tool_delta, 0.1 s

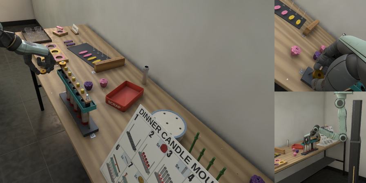R -377 512 754, 7 100 4, 78 -8 62, 20, tips 20 36 148, 31 75 150, 7 76 150, -13 52 68. Base. Camera 689, 7 61 79, 99 -11 0

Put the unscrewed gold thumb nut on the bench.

R536496536501501503485t502516496i498492498m500492497r500499500 B500500500
